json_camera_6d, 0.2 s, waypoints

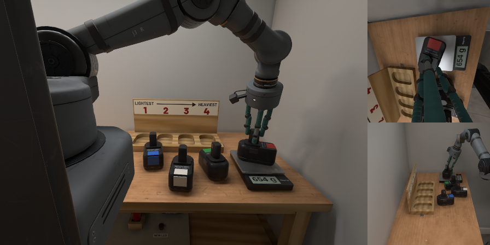R 260 44 621, 10 80 59, 66 39 -64, 42. Base. Camera 363, 2 -95 -30
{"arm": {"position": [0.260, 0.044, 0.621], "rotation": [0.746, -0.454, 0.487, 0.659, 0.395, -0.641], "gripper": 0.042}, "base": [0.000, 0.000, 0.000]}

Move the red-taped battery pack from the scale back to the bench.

{"arm": {"position": [0.256, 0.032, 0.617], "rotation": [0.746, -0.454, 0.487, 0.658, 0.395, -0.641], "gripper": 0.033}, "base": [0.000, 0.000, 0.000]}
